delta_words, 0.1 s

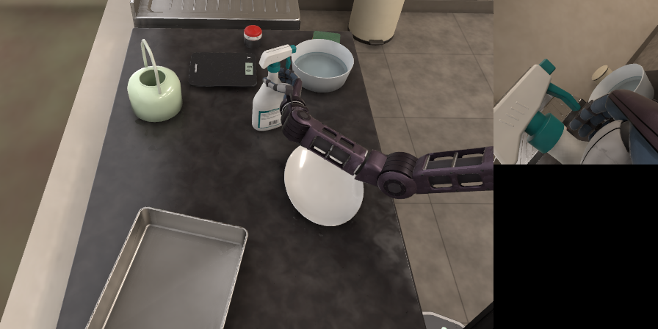R 94 810 961, -68 9 73, 73 9 67, 48, tips 13 9 105, 18 70 106, 3 70 105, -10 71 102, -23 73 91. Camera 996, 2 78 63, 100 -2 0

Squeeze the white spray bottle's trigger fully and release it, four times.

R near 1 tipaway 0 close 4t500504500i500496500m500495500r500495500l500494500
